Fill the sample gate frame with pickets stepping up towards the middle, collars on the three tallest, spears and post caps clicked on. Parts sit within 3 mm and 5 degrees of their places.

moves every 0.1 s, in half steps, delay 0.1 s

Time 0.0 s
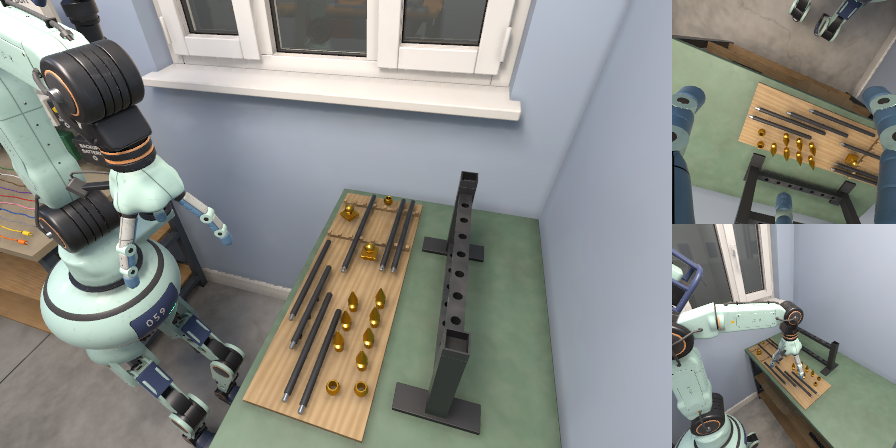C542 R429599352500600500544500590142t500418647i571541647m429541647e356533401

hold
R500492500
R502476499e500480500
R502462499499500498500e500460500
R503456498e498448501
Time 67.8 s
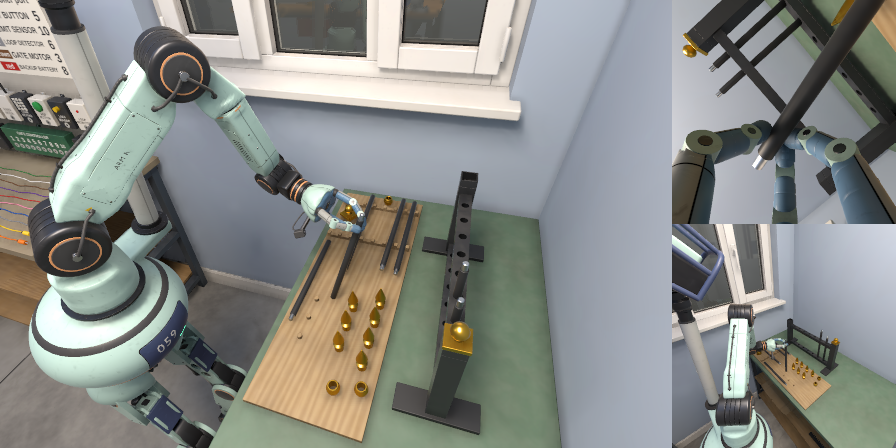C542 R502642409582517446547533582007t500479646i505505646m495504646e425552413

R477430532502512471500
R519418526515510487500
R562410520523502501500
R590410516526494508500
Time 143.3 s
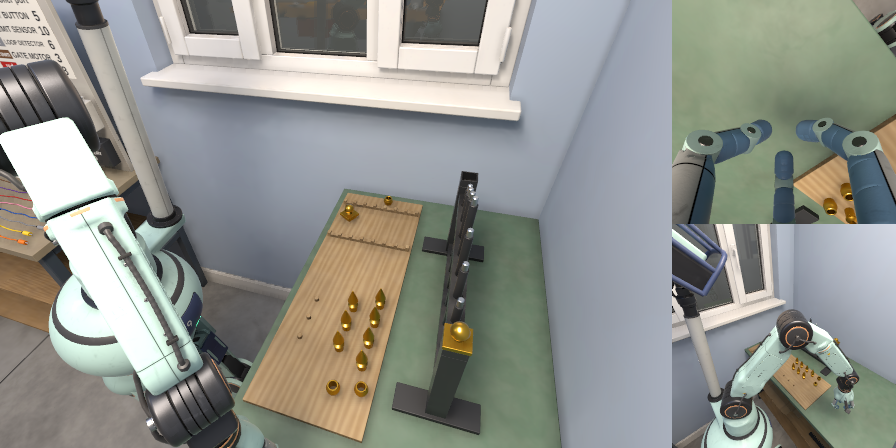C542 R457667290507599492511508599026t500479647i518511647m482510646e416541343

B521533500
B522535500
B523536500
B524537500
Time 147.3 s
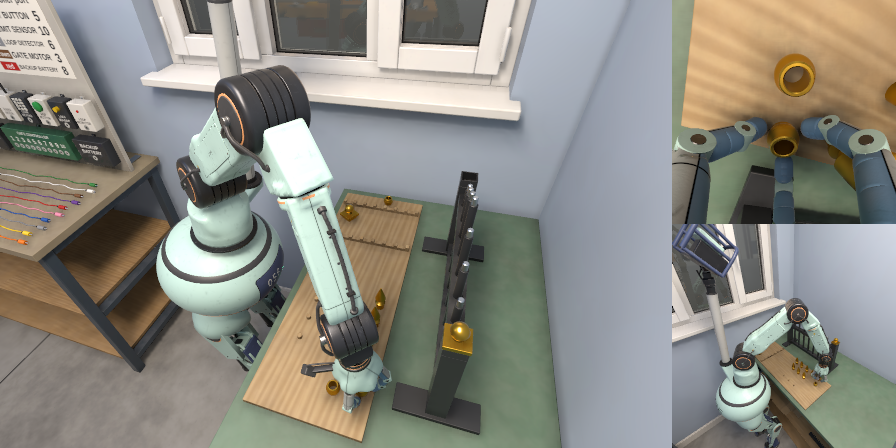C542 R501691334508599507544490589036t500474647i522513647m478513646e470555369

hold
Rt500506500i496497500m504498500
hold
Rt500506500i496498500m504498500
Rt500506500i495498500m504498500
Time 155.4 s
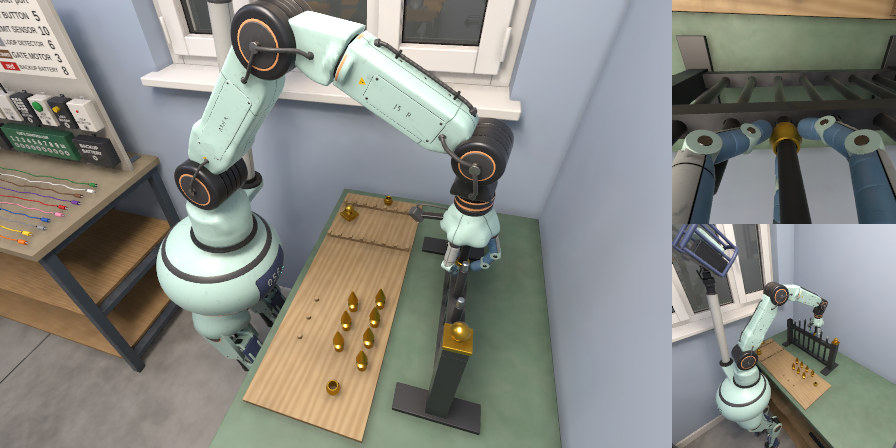C542 R551635368508600505573491567029t500478646i521511647m481512646e473540399

Ri500501500
Rm499500500
hold
hold
R500490500
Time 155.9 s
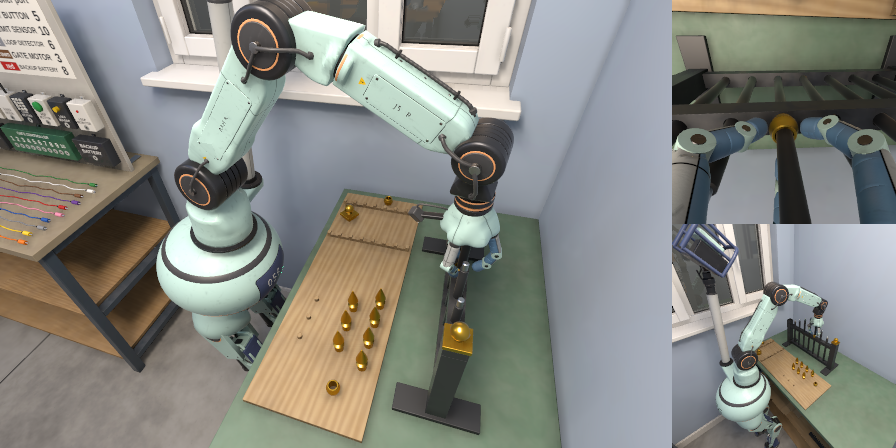C542 R551635368508600505573491567035t500475646i522513647m478513646e473540399

R500478500
R500460500
R500446500
R500436500
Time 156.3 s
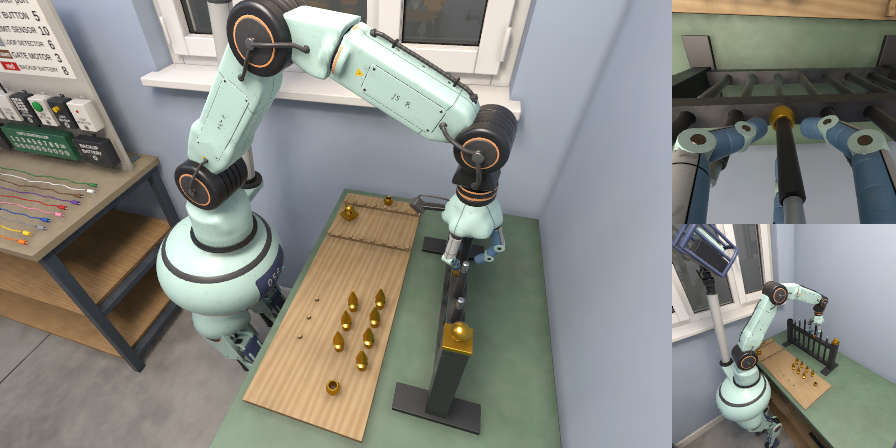C542 R551628368508600505573491567035t500475646i522513647m478513646e472539400

R500432500
R497432499503502498500
R494434501508506493500
R492438509518514483500
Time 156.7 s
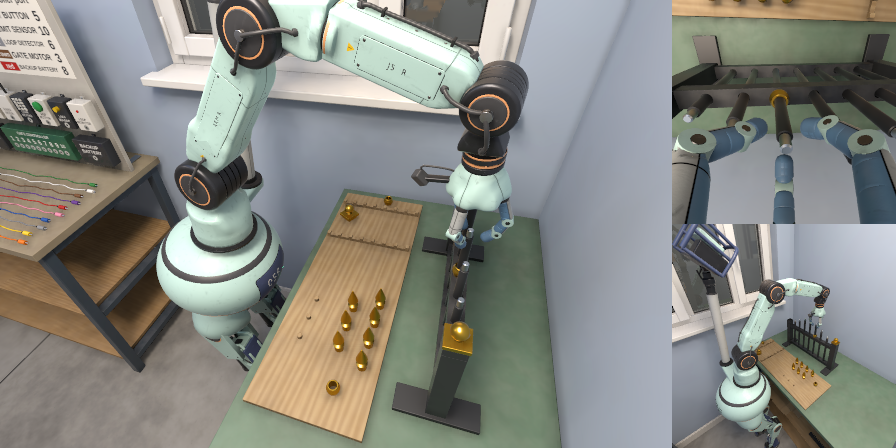C542 R551613368510599506574489566035t500475646i522513647m478513646e468536401

R491442524525520472500
R495448551527524466500
R502460580524524466500
R507484602514518476500
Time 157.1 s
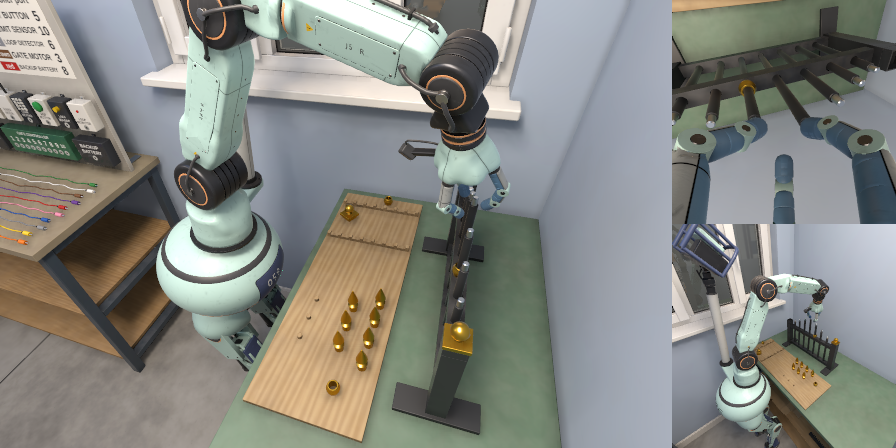C542 R550601376532593520578462550035t500474647i522513647m478513646e457530405

R505510614505508488500
R501536619500496500500
R492552615497490511500
R486566609499488519500
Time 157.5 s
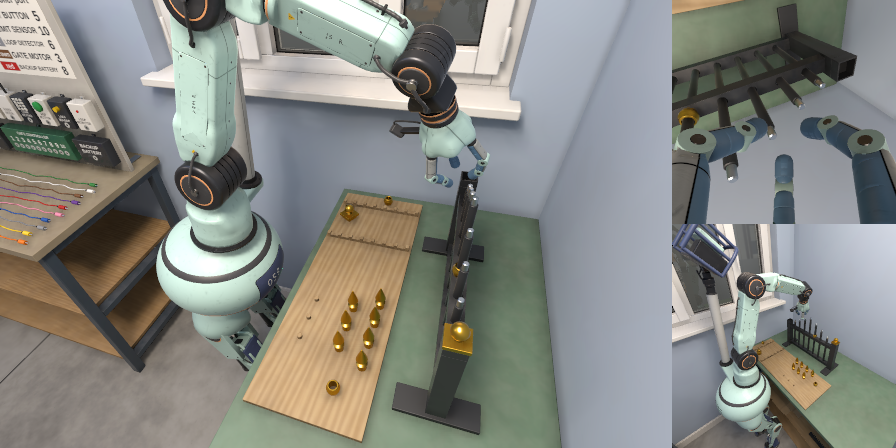C542 R551605401538590521577456546035t500474647i522513647m478513646e447525413

R481574600503488521500
R478580595509492527500
R477580593515498531500
R481578596520504530500
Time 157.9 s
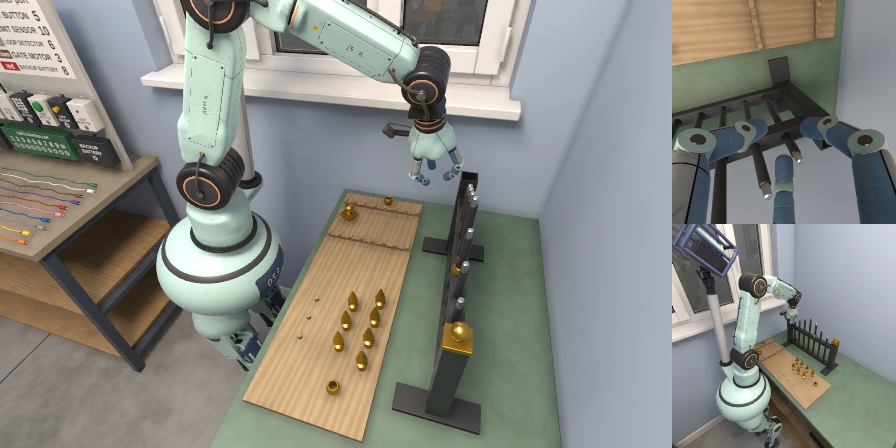C542 R546621423520594526581469550035t500474647i522513647m478513646e453527416

R485574603521506529500
R487568606519506526500
R486566609513504523500
R484566610505500518500
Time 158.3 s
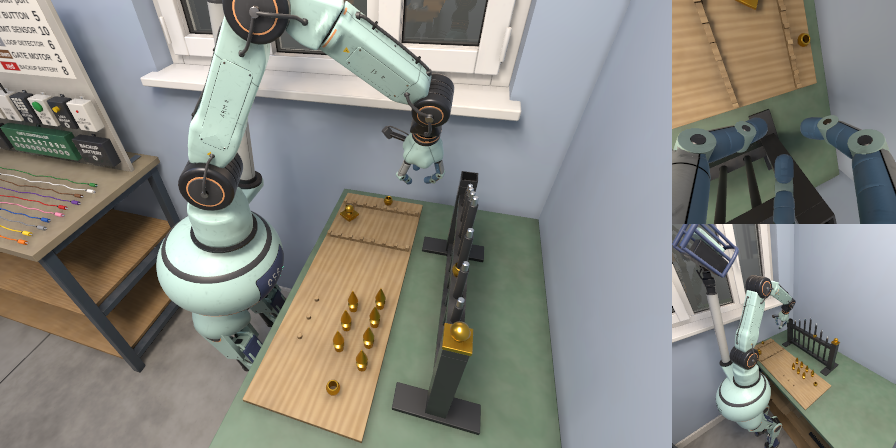C542 R542637446502592538588480543035t500474647i522513647m478513646e465532419

R482566609501494513500
R478570607494486510500
R477576601491480508500
R476582594489478504500
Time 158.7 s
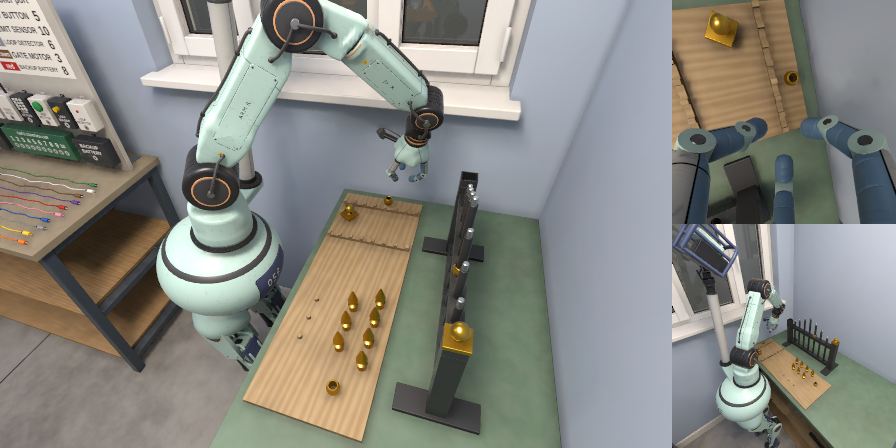C542 R537652470490593535586491550035t500474647i522513647m478513646e476539429

R478588586488482502500
R481588571490494503500
R486580552495504503500
R493554527498506501500
